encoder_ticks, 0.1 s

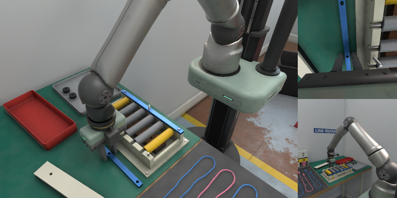R joints -5 43 -4 93 4 45 89, 604 22 13, 0 0 -100, -100 -1 0, 24. Torso joints 461. Base. Camera 786 392 539, -52 -57 -64, -73 68 -1
1994,2532,2007,3103,2088,2558,3058,24,461,0,0,2048

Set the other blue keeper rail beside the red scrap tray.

1993,2525,2006,3102,2088,2567,3058,24,461,0,0,2048
